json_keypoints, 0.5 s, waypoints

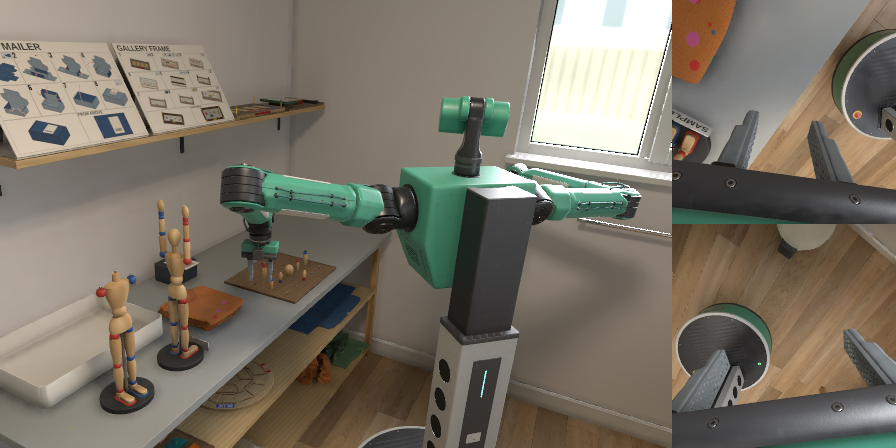R 419 -457 280, 0 0 -100, 0 -100 0, 110. L 304 537 198, 0 -1 -100, -35 -94 1, 48. Base. Camera -1159 783 927, 89 -30 -34, -30 -95 6
{"right": {"points": [419.6, -456.9, 399.8, 419.4, -391.9, 279.8, 419.4, -521.9, 279.8]}, "left": {"points": [304.5, 537.2, 317.6, 292.4, 504.8, 197.8, 316.4, 568.3, 197.4]}, "base": [0.0, 0.0, 0.000]}

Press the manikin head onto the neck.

{"right": {"points": [419.9, -457.2, 399.4, 419.5, -392.1, 279.4, 419.6, -522.1, 279.3]}, "left": {"points": [464.9, 459.4, 275.7, 476.2, 417.8, 158.7, 502.2, 480.6, 158.6]}}
